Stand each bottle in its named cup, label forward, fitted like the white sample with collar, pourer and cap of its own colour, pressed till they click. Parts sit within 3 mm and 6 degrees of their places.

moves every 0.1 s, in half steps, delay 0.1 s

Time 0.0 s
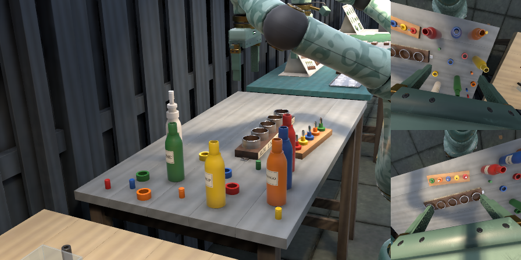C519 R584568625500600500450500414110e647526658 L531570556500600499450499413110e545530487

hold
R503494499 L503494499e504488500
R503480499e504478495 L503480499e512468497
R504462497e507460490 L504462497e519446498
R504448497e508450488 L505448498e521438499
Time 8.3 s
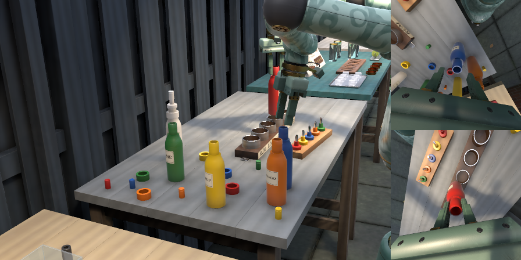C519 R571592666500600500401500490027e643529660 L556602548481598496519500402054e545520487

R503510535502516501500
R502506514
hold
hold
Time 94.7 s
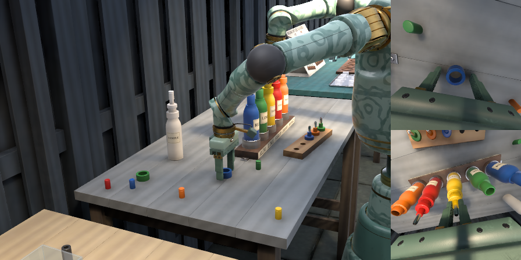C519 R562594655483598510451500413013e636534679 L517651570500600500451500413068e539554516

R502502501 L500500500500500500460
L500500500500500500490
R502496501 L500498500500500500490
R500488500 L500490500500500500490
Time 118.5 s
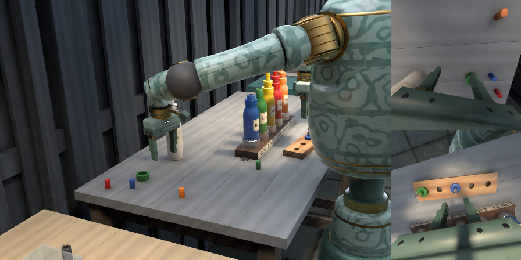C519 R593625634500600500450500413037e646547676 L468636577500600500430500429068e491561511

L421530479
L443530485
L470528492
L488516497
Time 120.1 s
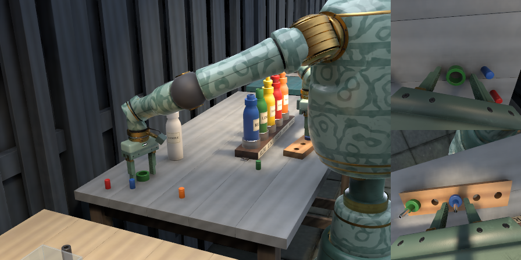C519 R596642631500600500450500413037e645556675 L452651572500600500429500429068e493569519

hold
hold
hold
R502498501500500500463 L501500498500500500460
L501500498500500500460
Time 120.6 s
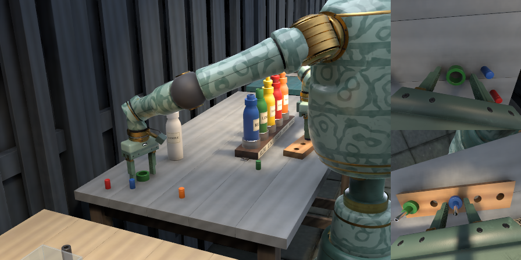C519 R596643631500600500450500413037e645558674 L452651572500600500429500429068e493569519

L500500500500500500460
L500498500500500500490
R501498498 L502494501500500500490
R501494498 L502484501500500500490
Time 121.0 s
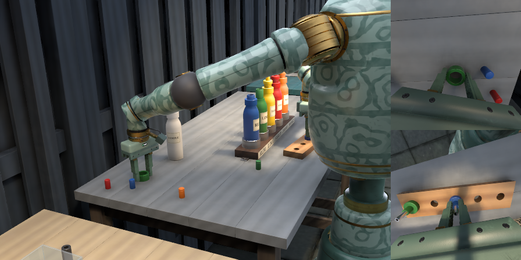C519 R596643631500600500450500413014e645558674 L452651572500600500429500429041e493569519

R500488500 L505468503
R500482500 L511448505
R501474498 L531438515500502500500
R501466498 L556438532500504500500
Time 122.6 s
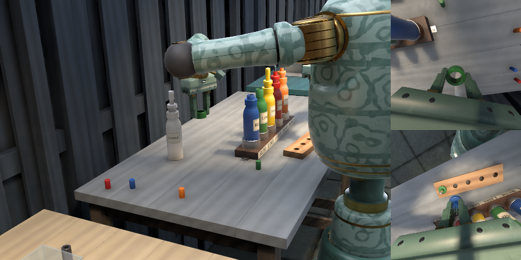C519 R603611645500600500437500423014e665538676 L501610603500600500421500439041e490550531

R515450534500512500500 L585446550501508498500
R515452534500512500500 L583446549501506498500
R517452533501512498500 L585448550500506500500
R517450533501512498500 L586454551500506500500
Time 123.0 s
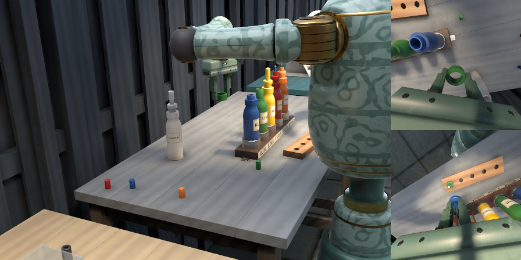C519 R606601652500600500430499429014e673533675 L519599613500600500418500442041e493543545

R516452530500512500500 L590466553501508498500
R514458527500510500500 L592482554501508498500
R511466523501508498500 L590494553500506500500e550500571
R508472520501508498500 L585502548500506500500
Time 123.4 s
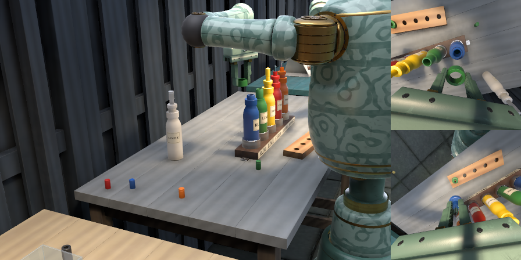C519 R609591658500600499424499435014e680530672 L537591625500600500415500447041e502536562

R507478512 L567510540
R505486507502502501500 L541516525503504499500
R501492503502502501500 L519514511
hold
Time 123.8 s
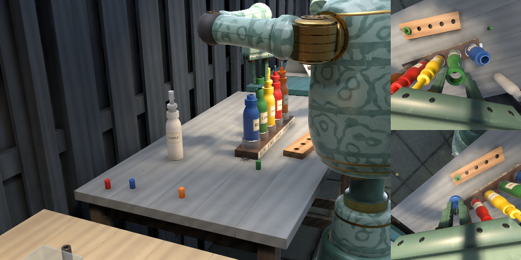C519 R611586662500600500422500438014e682528671 L551593633500600499414500450041e511538573

hold
hold
L501500498
L501504498
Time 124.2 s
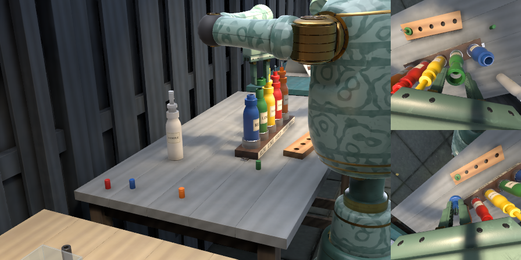C519 R611586662500600500421500438014e682528671 L552594634500600500413500450041e511539573

L498512499
L497520501
L498522499
L500522500
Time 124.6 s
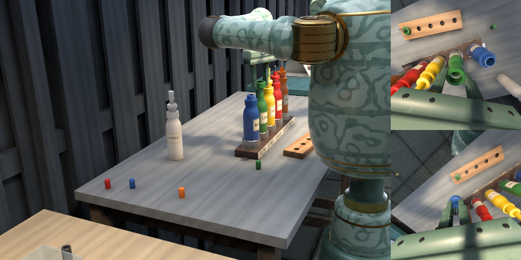C519 R611586662500600500421500438014e682528671 L551597634500600500413500450041e511540573

L501524498
L501528498
L500530500
L500530500
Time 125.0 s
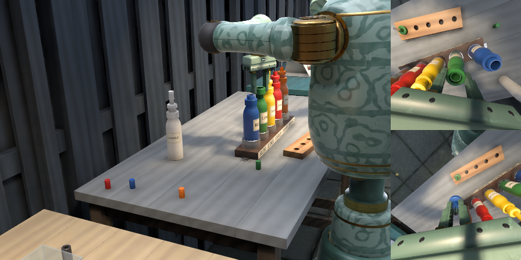C519 R611586662500600500421500438014e682528671 L552603634500600500413500450041e511544573

L500522500
L501512498
L501504498
hold
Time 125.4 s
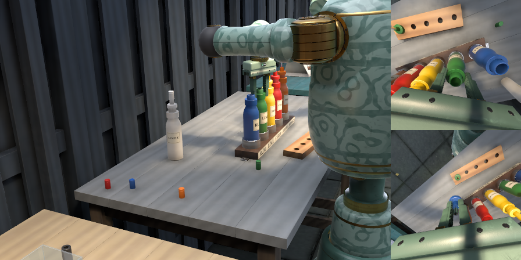C519 R611586662500600500421500438014e682528671 L551607634500600500413500450041e512547573

hold
L500500500500500500500
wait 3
L501500498500500500516
hold
hold
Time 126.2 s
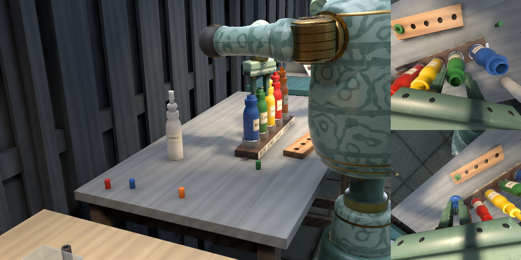C519 R611586662500600500421500438014e682528671 L551607634500600500413500450056e512547573

L500498500
L500496500
R496498498 L501488498
R492498494500498500500 L501474498
R487498489 L499452497
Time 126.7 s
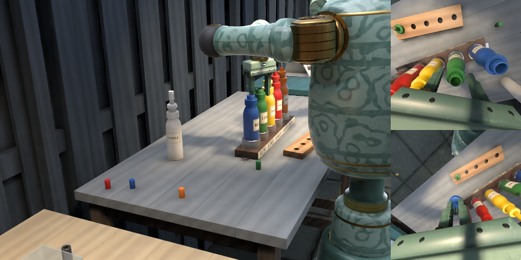C519 R610586662500600500422500438014e681528672 L552605634500600500413500450057e512545573

R481500484500496500500 L494440495500498500500
R474500481500496500500 L481442484
R467498477500494500500 L464456474498496499500
R459498474499494502500 L441478458498492499500
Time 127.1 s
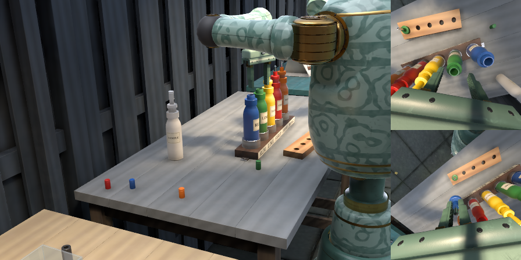C519 R607586659500600500423500436014e677527673 L550595632500600501414500449057e510538572

R455498469499492502500 L424496445500488500500
R452498466500492500500 L414508438500488500500e445510422
R449496464500492500500 L413514437500488500500e449518417
R448496466500492500500 L413526437498488499500e457524419
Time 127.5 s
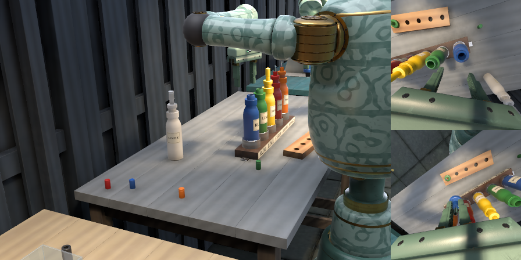C519 R597586653500600500427500432014e666525675 L535593622500600501418501443057e500537559

R448498466500492500500 L414534438497488501500e463526417
R449498464499492502500 L416540439499488502500
R449498464499492502500 L417542442499488502500
R448496466499492502500 L417542442500488500500
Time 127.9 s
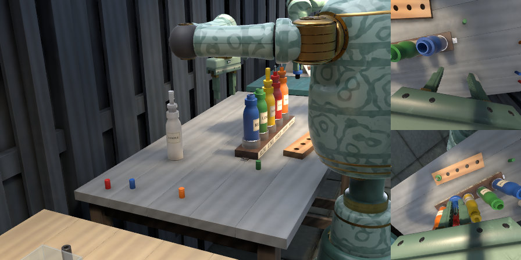C519 R586585646500600500431500428014e651524675 L517600609500600500423501436057e492543541

R448498466500490500500 L420544441500488500500
R449498464500490500500 L418542440499488502500
R449498464500492500500 L418542440499488502500
R448498466499492502500 L419542443500488500500
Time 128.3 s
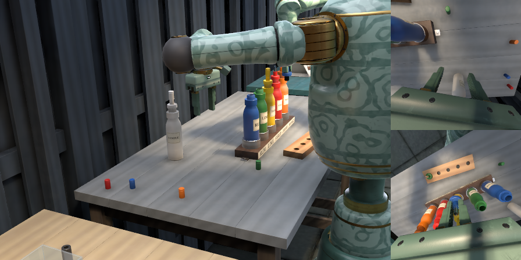C519 R575585638501600500436500424014e638523672 L500609597500600500429501430057e489548525

R448498466499492502500 L419542443500488500500
R449498464499492502500 L417542442499488502500
R449498464500492500500 L418542440499488502500
R448498466500492500500 L418542440500488500500
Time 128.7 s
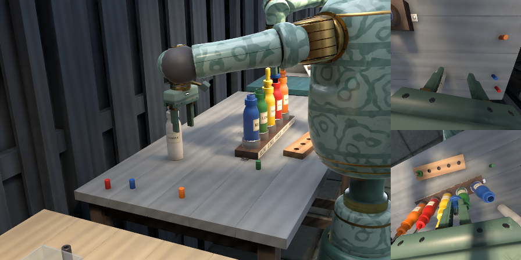C519 R564584631500600500440500420014e625523668 L483618584501600500435500424057e489552513

R448498466501492503500 L420542441502488501500
R448498466501490503500 L419542443501488503500
R451500467499490502500 L419542443499490502500
R455500469500492500500 L417542442500488500500
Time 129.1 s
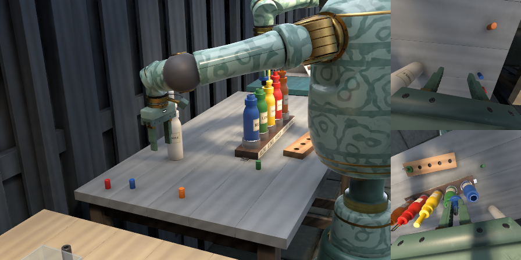C519 R553584624500600500445500416014e613522661 L466627572500600500442500419057e490555506

R462502473500494500500 L421542444500488500500
R468504478 L431544451501490503500
R478506485499498502500 L448542461501492503500
R486506491499498502500 L468534478
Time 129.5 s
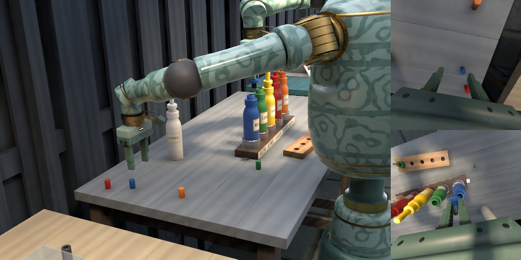C519 R544585618501600500449500414014e605523655 L449636560501600500448500414057e491559505

R494504495 L486524493
hold
L500502500
hold
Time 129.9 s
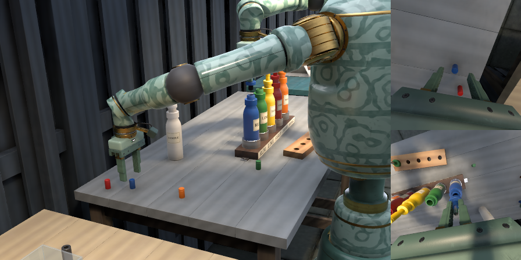C519 R542586617500600500450500414014e604524654 L445642557500600500450500413057e491561507

hold
R500506500 L504508502500500500485
R500516500 L505520503
R502520501 L505530503
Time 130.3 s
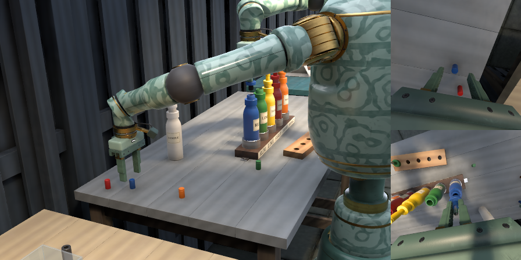C519 R542586617500600500450500414014e603524654 L445642557500600500450500413045e492562507

R502520501 L504534502
R502522501 L502528501
R500522500 L501518498
R501520498 L500508500
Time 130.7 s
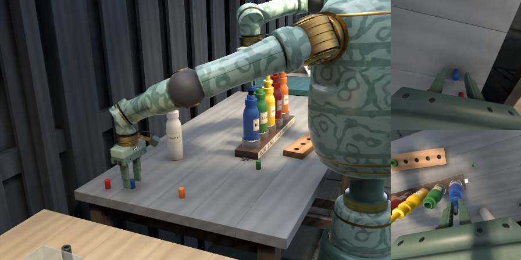C519 R542591617500600499450500414014e603527654 L446649557500600500450500413042e492565510

R501520498 L500502500
R503522499
R500520500
R502520501
